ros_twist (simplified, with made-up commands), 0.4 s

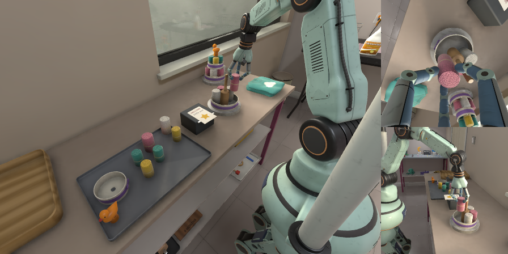R 465 -279 203, 13 1 -99, 99 7 13, 40, tips 0 -20 146, 28 16 146, -28 15 145. Base. Camera 9 504 595, 56 -52 -64, -71 -71 -5

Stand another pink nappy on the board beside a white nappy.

twist: {linear: {x: 0.004, y: -0.027, z: 0.001}, angular: {x: 0.00, y: 0.00, z: 0.00}}
gripper: {position: 0.025}
thumb: {thumb_x: 0.000, thumb_y: 0.000, thumb_z: 0.000}
index: {index_x: 0.000, index_y: 0.000, index_z: 0.000}
middle: {middle_x: 0.000, middle_y: 0.000, middle_z: 0.000}
cmd_vel: {linear: {x: 0.000, y: 0.000}, angular: {z: 0.000}}
